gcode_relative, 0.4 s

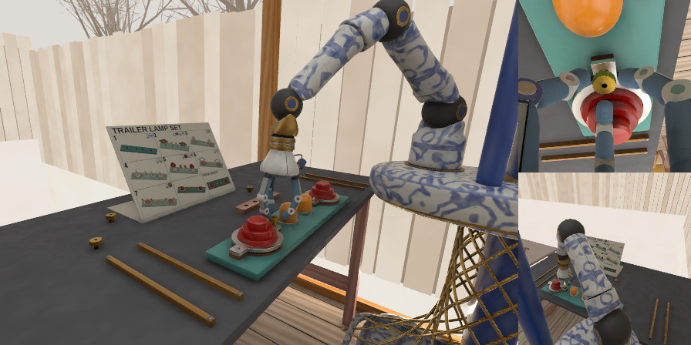R 359 455 74, 0 11 -99, -77 63 7, 32, tips 0 -24 146, 20 12 147, -21 12 147. Base. Camera 55 1001 319, 53 -82 -23, -83 -55 3

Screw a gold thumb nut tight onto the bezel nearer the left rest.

G91 G1 X-0.5 Y1.2 Z-6.0 A-2.3 B-4.8 C50.9 S27.6
M100 (thumb) 0.0 2.1 0.0
M100 (index) -3.2 -2.1 -1.1
M100 (middle) 2.9 -2.0 -1.0
